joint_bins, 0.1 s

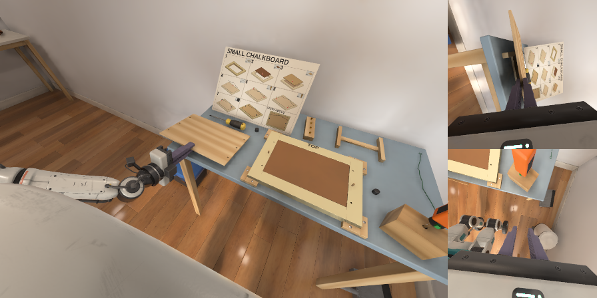R joints 93 94 -72 126 102 -107 -146, 296 -412 223, 0 0 -100, -1 -100 0, 30. L joints 8 74 -60 116 -62 -44 36, 490 329 50, 97 -12 -23, 22 -3 97, 7. Torso joints 341. Base. Head 24 48. Camera 142 32 528, 61 27 -75, 41 -91 0

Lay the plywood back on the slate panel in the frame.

128 128 128 128 128 128 128 60 127 133 129 133 129 126 128 0 128 128 128 128 128 128
